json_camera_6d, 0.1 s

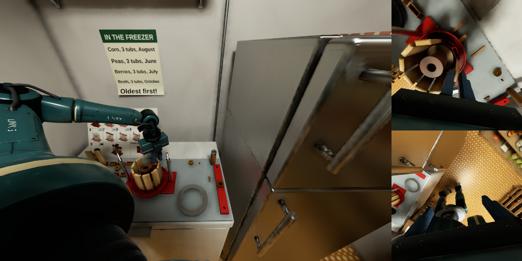R 288 47 57, -1 83 55, 77 36 -53, 110. L -175 130 601, 0 83 56, 80 -33 49, 14. Base. Head 34 34. Camera 587, 0 -83 -55
{"right": {"position": [0.288, 0.047, 0.057], "rotation": [0.635, -0.425, 0.645, 0.772, 0.356, -0.526], "gripper": 0.110}, "left": {"position": [-0.175, 0.130, 0.601], "rotation": [-0.594, -0.450, 0.667, 0.805, -0.328, 0.494], "gripper": 0.014}, "base": [0.000, 0.000, 0.000], "head": [0.595, 0.586]}

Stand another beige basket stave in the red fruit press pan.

{"right": {"position": [0.288, 0.047, 0.057], "rotation": [0.635, -0.425, 0.645, 0.772, 0.356, -0.526], "gripper": 0.110}, "left": {"position": [-0.179, 0.112, 0.590], "rotation": [-0.600, -0.447, 0.663, 0.800, -0.332, 0.500], "gripper": 0.014}, "base": [0.000, 0.000, 0.000], "head": [0.593, 0.586]}
